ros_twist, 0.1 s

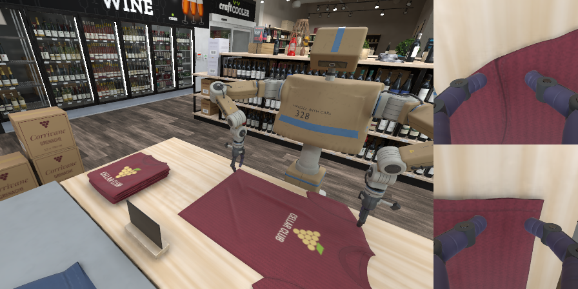R 248 -316 843, -10 0 -100, -100 0 10, 38, tips 0 -28 146, 0 27 146. L 252 289 842, -10 0 -100, 100 -1 -10, 39, tips 0 28 146, 0 -27 147. Base. Camera 1120 186 1469, -72 -54 -44, -61 79 3

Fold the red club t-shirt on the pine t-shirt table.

right_twist: {linear: {x: 0.088, y: 0.000, z: 0.002}, angular: {x: 0.00, y: -0.17, z: 0.01}}
right_gripper: {position: 0.038}
right_thumb: {thumb_x: 0.000, thumb_y: 0.000, thumb_z: 0.000}
right_index: {index_x: 0.000, index_y: 0.000, index_z: 0.000}
left_twist: {linear: {x: 0.080, y: 0.023, z: 0.005}, angular: {x: 0.03, y: -0.13, z: 0.01}}
left_gripper: {position: 0.039}
left_thumb: {thumb_x: 0.000, thumb_y: 0.000, thumb_z: 0.000}
left_index: {index_x: 0.000, index_y: 0.000, index_z: 0.000}
cmd_vel: {linear: {x: 0.000, y: 0.000}, angular: {z: 0.00}}
